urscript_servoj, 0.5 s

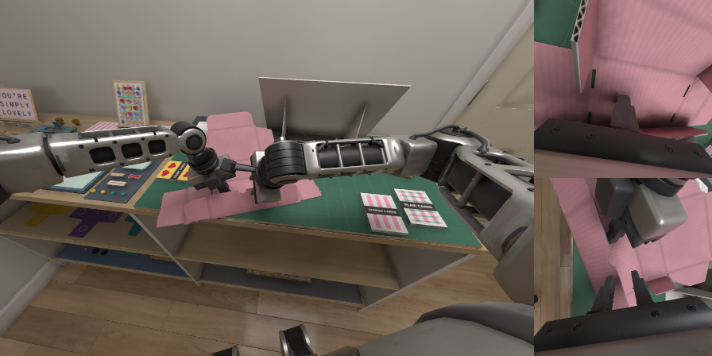R joints 72 37 -86 123 41 -79 -1, 447 -64 78, 57 17 -80, 82 -7 56, 30. L joints 87 20 -103 82 97 -63 58, 483 15 24, 1 -26 -97, -2 -97 26, 0. Torso joints 420. Base. Head -14 45. Camera 116 -19 436, 69 -17 -70, -24 -97 0
servoj([1.2646, 0.6473, -1.4980, 2.1491, 0.7110, -1.3789, -0.0149]) # right
rq_move(186) # right
servoj([1.5208, 0.3501, -1.7973, 1.4243, 1.6947, -1.0922, 1.0163]) # left
rq_move(255) # left
set_torso([0.420])
set_base([0.000, 0.000, 0.0000])
set_head([-0.2375, 0.7857])

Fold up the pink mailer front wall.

servoj([1.2644, 0.7150, -1.4510, 2.1782, 0.8460, -1.3061, -0.0583]) # right
rq_move(185) # right
servoj([1.4969, 0.3364, -1.8077, 1.3985, 1.6884, -1.0817, 1.0038]) # left
set_torso([0.419])
set_head([-0.2357, 0.7853])
